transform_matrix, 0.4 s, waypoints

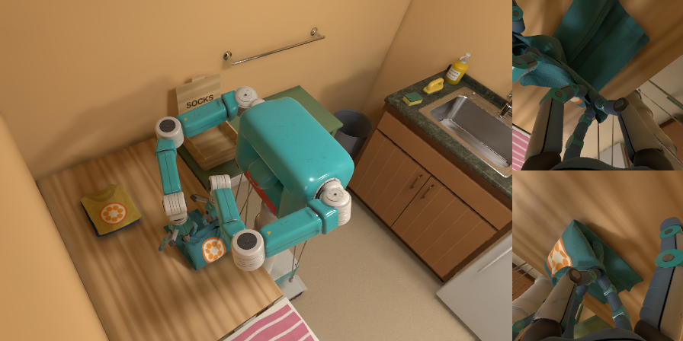R 432 -4 124, -12 9 -99, 4 -100 -9, 0, tips 0 -4 121, 95 0 109, 0 10 123, -30 0 123. L 299 -18 130, 4 1 -100, 6 -100 -1, 0, tips 0 4 121, 30 0 123, 0 -10 123, -97 0 107. Base. Camera 741 643 1374, -44 -49 -76, -83 54 14
right matrix: 0.992 0.041 -0.118 0.432 0.052 -0.995 0.085 -0.004 -0.114 -0.091 -0.989 0.124; gripper: 0.000; thumb: 0.000 -0.004 0.121; index: 0.095 0.000 0.109; middle: 0.000 0.010 0.123; ring: -0.030 0.000 0.123
left matrix: 0.997 0.063 0.037 0.299 0.063 -0.998 0.009 -0.018 0.038 -0.006 -0.999 0.130; gripper: 0.000; thumb: 0.000 0.004 0.121; index: 0.030 0.000 0.123; middle: 0.000 -0.010 0.123; ring: -0.097 0.000 0.107
base: 0.000 0.000 0.000

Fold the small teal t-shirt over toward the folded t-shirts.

right matrix: 0.992 0.041 -0.117 0.435 0.057 -0.989 0.134 -0.032 -0.110 -0.140 -0.984 0.102; thumb: 0.000 0.002 0.118; index: 0.097 0.000 0.107; middle: 0.000 -0.002 0.117; ring: -0.030 0.000 0.124
left matrix: 0.997 0.063 0.039 0.302 0.063 -0.998 0.007 -0.049 0.039 -0.004 -0.999 0.107; thumb: 0.000 -0.002 0.118; index: 0.029 0.000 0.123; middle: 0.000 0.002 0.116
base: 0.000 0.000 -0.001
